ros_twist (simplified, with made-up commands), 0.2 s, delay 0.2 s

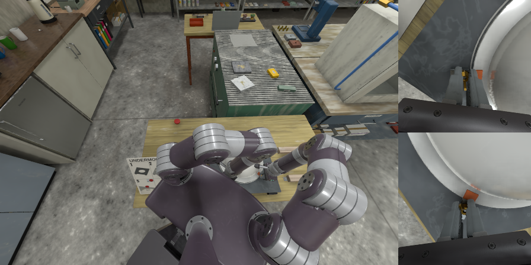R 378 -197 76, -1 0 -100, 88 47 0, 13. L 238 -6 77, 0 0 -100, 95 -31 0, 13. Base. Head 34 60. Camera -4 40 955, 41 28 -87, 56 -83 0

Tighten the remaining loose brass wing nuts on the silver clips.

right_twist: {linear: {x: -0.001, y: 0.002, z: -0.001}, angular: {x: 0.00, y: 0.01, z: -2.11}}
right_gripper: {position: 0.000}
left_twist: {linear: {x: 0.001, y: 0.002, z: -0.001}, angular: {x: 0.01, y: 0.02, z: -2.09}}
left_gripper: {position: 0.000}
cmd_vel: {linear: {x: 0.000, y: 0.000}, angular: {z: 0.00}}
head: {pan: 0.00, tilt: 0.00}
